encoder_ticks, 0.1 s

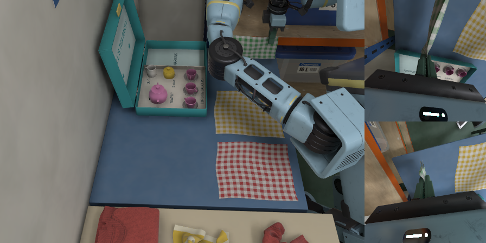R joints 142 -4 -95 60 -73 93 1, 571 62 143, 0 0 -100, -89 46 0, 2. L joints 132 25 -81 61 89 -104 -81, 658 217 142, 0 2 -100, -88 47 1, 2. Torso joints 257. Base. Camera -296 833 948, 60 -28 -75, -43 -90 0
3660,2002,964,2726,1213,3103,2055,2,3555,2336,1123,2747,3060,870,1121,2,257,0,0,2048

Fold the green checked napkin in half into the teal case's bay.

3666,2001,968,2721,1216,3110,2053,0,3562,2333,1126,2742,3060,862,1119,1,257,0,0,2048
